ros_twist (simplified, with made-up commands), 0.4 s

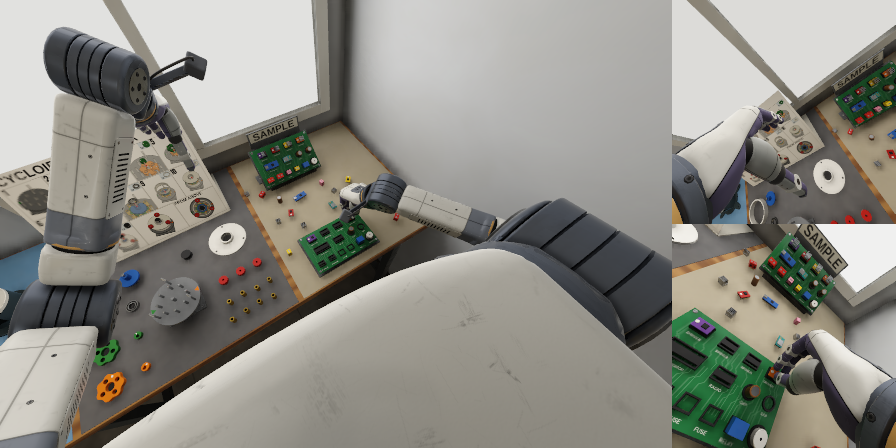R 443 -298 49, 0 -1 -100, 100 5 0, 0, tips 16 39 125, 24 54 126, 7 52 125, -10 40 66, -22 39 59. L 610 19 335, 0 0 -100, -100 0 0, 96, tips 15 12 123, 21 -106 124, 4 -106 125, -13 -107 122, -28 -104 102. Base. Camera 107 -36 690, 44 -27 -86, -53 -85 0

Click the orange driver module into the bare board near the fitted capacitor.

right_twist: {linear: {x: -0.002, y: 0.001, z: -0.034}, angular: {x: 0.00, y: 0.00, z: 0.00}}
right_gripper: {position: 0.000}
right_thumb: {thumb_x: 0.001, thumb_y: 0.028, thumb_z: -0.011}
right_index: {index_x: -0.004, index_y: -0.014, index_z: -0.005}
right_middle: {middle_x: -0.003, middle_y: -0.014, middle_z: -0.007}
right_ring: {ring_x: 0.000, ring_y: 0.001, ring_z: -0.005}
right_little: {little_x: 0.003, little_y: 0.000, little_z: -0.006}
left_twist: {linear: {x: 0.000, y: 0.000, z: 0.000}, angular: {x: 0.00, y: 0.00, z: 0.00}}
left_gripper: {position: 0.096}
left_thumb: {thumb_x: 0.000, thumb_y: 0.000, thumb_z: 0.000}
left_index: {index_x: 0.000, index_y: 0.000, index_z: 0.000}
left_middle: {middle_x: 0.000, middle_y: 0.000, middle_z: 0.000}
left_ring: {ring_x: 0.000, ring_y: 0.000, ring_z: 0.000}
left_little: {little_x: 0.000, little_y: 0.000, little_z: 0.000}
cmd_vel: {linear: {x: 0.000, y: 0.000}, angular: {z: 0.000}}
